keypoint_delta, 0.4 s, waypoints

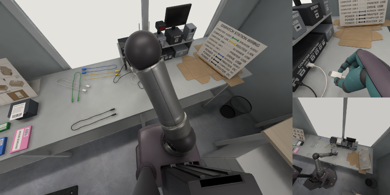R 91 631 606, -21 75 63, 95 0 31, 4, tips 16 33 125, 16 60 125, 7 45 62, -10 43 56, -22 42 51. Base. Head -6 61. Camera 753, 0 87 49, 100 0 0

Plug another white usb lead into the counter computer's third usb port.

R502500501504500501496500498t501512496i502488496m500500501r500500500l500500500 B516434499
